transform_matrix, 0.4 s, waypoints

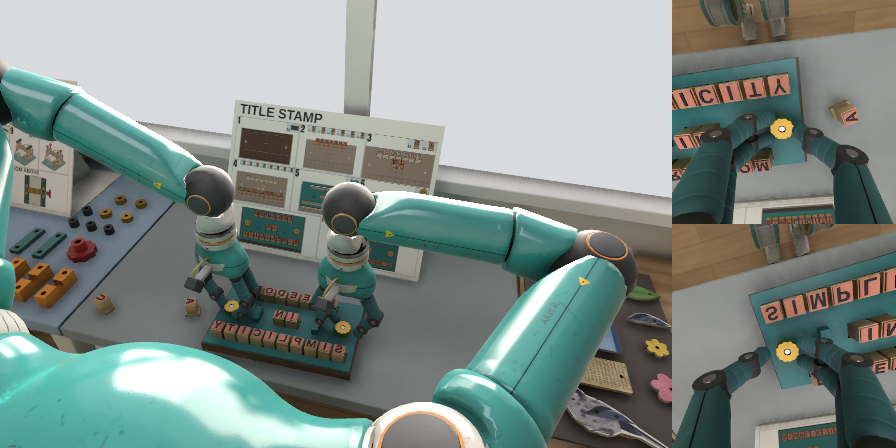R 394 -98 856, 0 0 -100, 18 98 -1, 29, tips 0 -24 146, 12 22 147, -12 22 147. L 391 104 851, 1 0 -100, 16 99 0, 17, tips 0 17 145, 12 -18 147, -12 -16 146. Base. Camera -77 -196 1451, 76 19 -63, 25 -97 1
right matrix: -0.983 0.182 -0.004 0.394 0.182 0.983 -0.005 -0.098 0.003 -0.005 -1.000 0.856; gripper: 0.029; thumb: 0.000 -0.024 0.146; index: 0.012 0.022 0.147; middle: -0.012 0.022 0.147
left matrix: -0.987 0.162 0.009 0.391 0.162 0.987 0.002 0.104 -0.009 0.004 -1.000 0.851; gripper: 0.017; thumb: 0.000 0.017 0.145; index: 0.012 -0.018 0.147; middle: -0.012 -0.016 0.146
base: 0.000 0.000 0.000

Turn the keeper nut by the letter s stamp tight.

right matrix: -0.970 0.243 0.004 0.395 0.243 0.970 -0.011 -0.097 -0.006 -0.010 -1.000 0.850; gripper: 0.015; thumb: 0.000 -0.014 0.144; index: 0.012 0.015 0.146; middle: -0.012 0.013 0.145
left matrix: -0.976 0.220 0.008 0.390 0.220 0.976 -0.001 0.104 -0.008 0.001 -1.000 0.850; gripper: 0.002; thumb: 0.000 0.007 0.141; index: 0.012 -0.008 0.144; middle: -0.012 -0.009 0.144
